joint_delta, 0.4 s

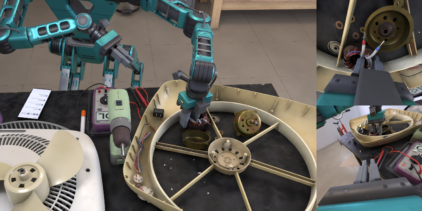R joints 71 0 -85 113 -155 56 55, 331 245 97, 36 83 -42, 91 -40 -1, 10. L joints 84 57 -76 55 87 -97 36, 518 485 30, -2 -9 -100, 62 -78 6, 28. Torso joints 12. Camera 1368 483 869, -73 -9 -68, -15 99 4

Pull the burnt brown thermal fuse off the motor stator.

R501500501500501500500500 L521501507502494476502505
